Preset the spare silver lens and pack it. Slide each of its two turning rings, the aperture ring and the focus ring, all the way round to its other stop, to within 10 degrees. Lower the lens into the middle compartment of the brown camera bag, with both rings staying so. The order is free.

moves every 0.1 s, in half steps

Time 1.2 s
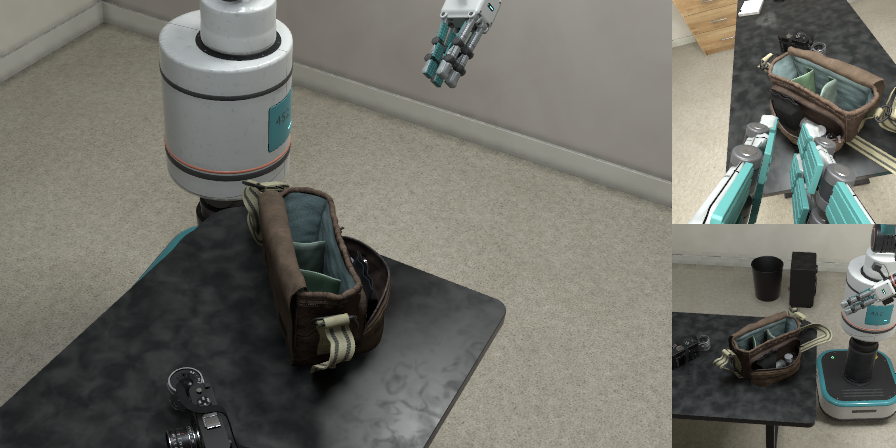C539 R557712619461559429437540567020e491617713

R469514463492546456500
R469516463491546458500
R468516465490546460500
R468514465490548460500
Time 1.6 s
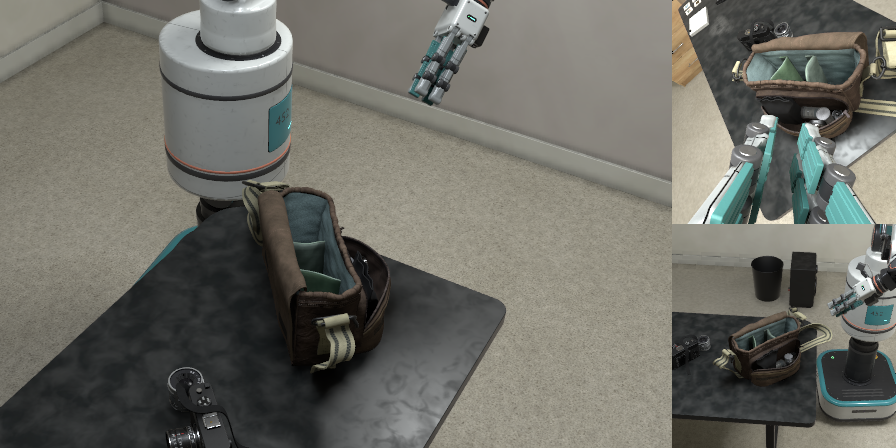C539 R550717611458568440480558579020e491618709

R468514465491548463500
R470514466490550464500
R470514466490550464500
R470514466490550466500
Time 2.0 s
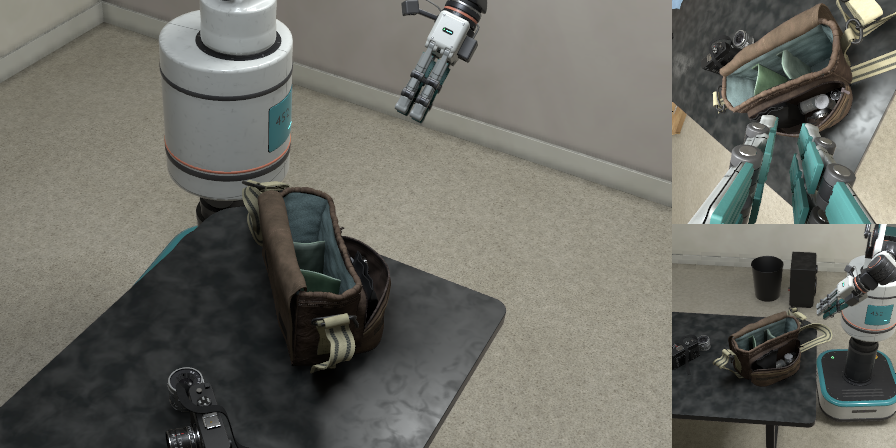C539 R544720603458576451527562574020e491619704

R470514466489552468500
R472514467489552468500
R471514468489552468500
R469514467490554471500
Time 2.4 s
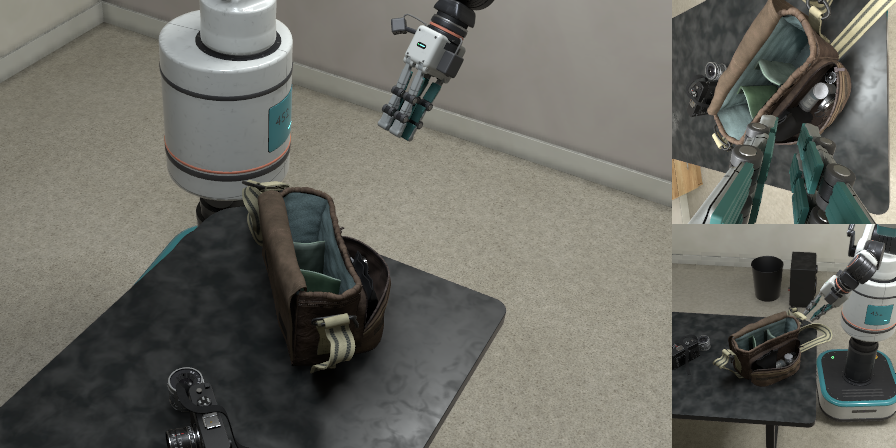C539 R538724595460583462567555549020e490620698

R470514466489556472500
R472514467489556472500
R471512468491554473500
R471512468490556475500
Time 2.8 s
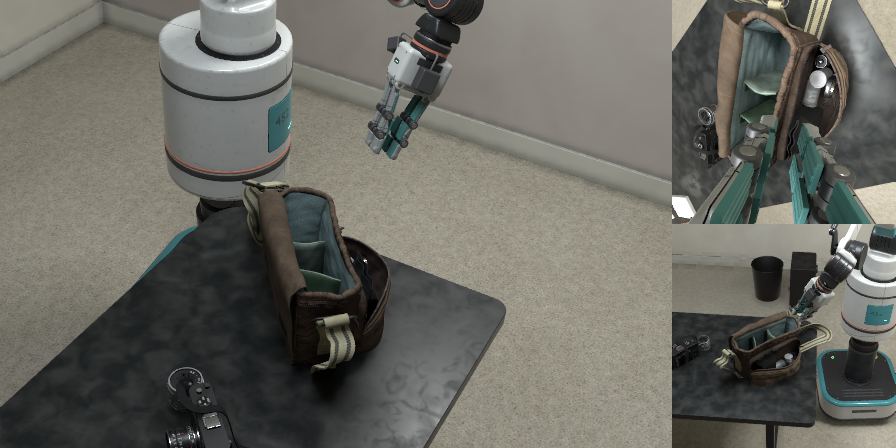C539 R532728587463589473591541511020e490623692

R472514467490556475500
R472514467491556478500
R472512467491558478500
R472514467491558478500
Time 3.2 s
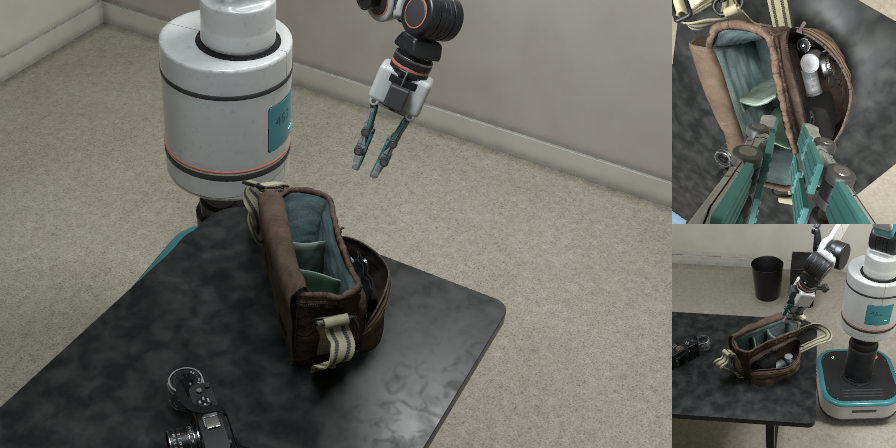C539 R526732579469593482592524468020e488625685

R471514468492558479500
R471512468494558480500
R472512467493558481500
R472514467493560481500
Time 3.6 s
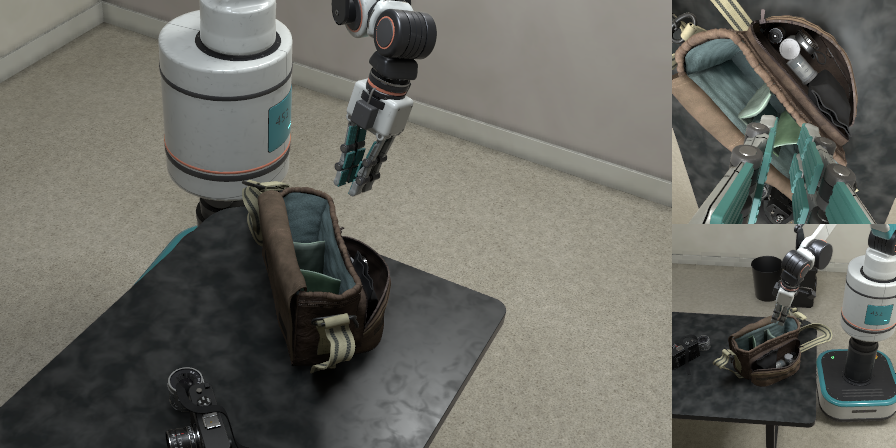C539 R520736571478597490571509430020e486628678

R472514467495560482500
R471512468495560482500
R472512467496560485500
R472512467499560484500
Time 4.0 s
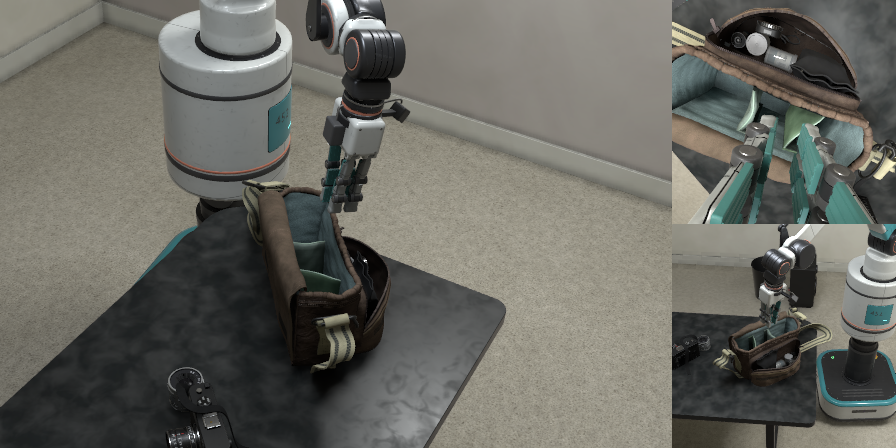C539 R514739563487599496532500405020e483632671

R472514467499560484500
R473512469498556486500
R476510471500552487500
R478508476501544489500
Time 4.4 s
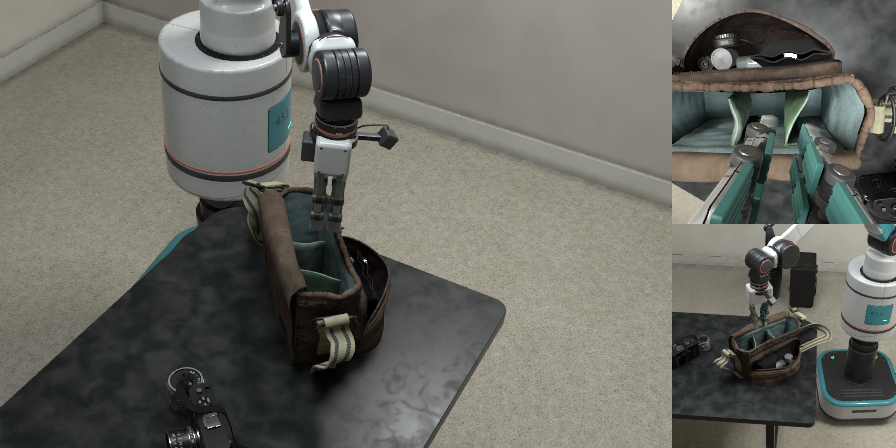C539 R509743555497600500490500400020e480636664

R482506482500534491500
R491502491500520496500
R496498498499508497500
R499498502
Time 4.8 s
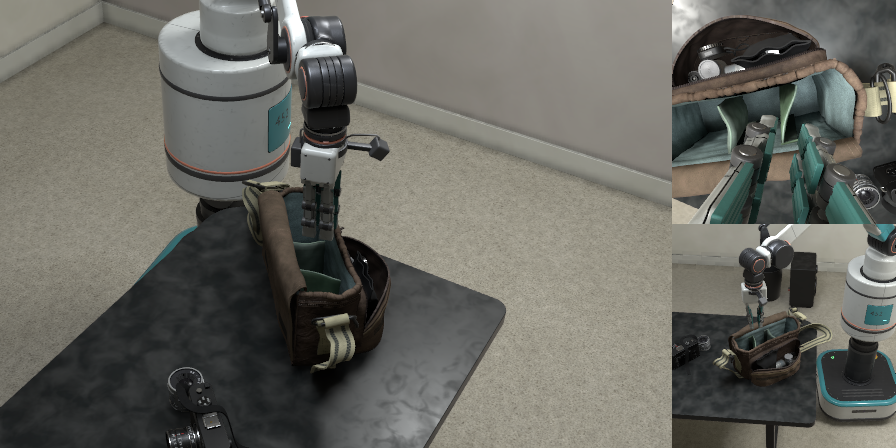C539 R507744553500600500477500403020e478638662

hold
hold
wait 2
R500492504
R499492506
